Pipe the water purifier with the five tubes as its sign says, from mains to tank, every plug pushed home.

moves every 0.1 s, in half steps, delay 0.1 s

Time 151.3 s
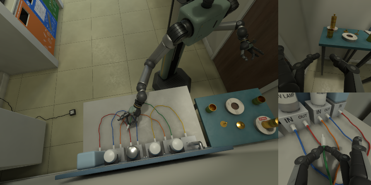C566 R472766300460559430409482536001t500488645i523584643m500507647r477579645e512755426 L721755433522534408403500477026t500523645i523398629m500479647r477400632e648760533

R588506461506454504500e511498464
R584514469506458504500e505498471
R576518474503466503500e503496478
R566520475503472501500t500518491m500472483
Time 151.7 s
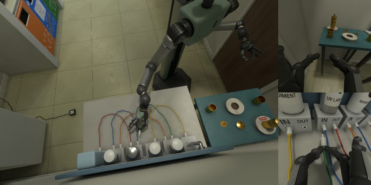C566 R491768290483561423403477503001t500488645i523584643m500507647r477578645e514755419 L721755433522534408403500477026t500523645i523398629m500479647r477400632e648760533

R544514474501482502500t500512495m500481490r500499500
R523508475501492502500t500509496m500485493
R508502487
R503500497r500501500
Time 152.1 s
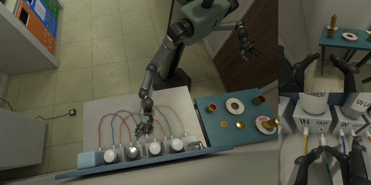C566 R502772284493562422404475489002t500488645i523584643m500507647r477577645e515754414 L721755433522534408403500477026t500523645i523398629m500479647r477400632e648760533

R501496502499500498500t500510496
R499496503
hold
hold
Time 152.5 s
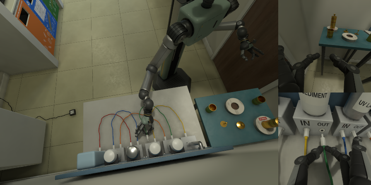C566 R502772283494562422404476488002t500488645i523584643m500507647r477578645e515754413 L721755433522534408403500477026t500523645i523398629m500479647r477400632e648760533

hold
hold
hold
R499496504
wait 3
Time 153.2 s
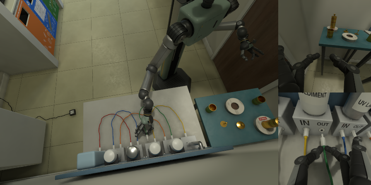C566 R502772283494562422404476489002t500488645i523584643m500507647r477578645e515754413 L721755433522534408403500477026t500523645i523398629m500479647r477400632e648760533

R503498497498502501500
R507500489496504501500
R507500485497504499500
R505498484
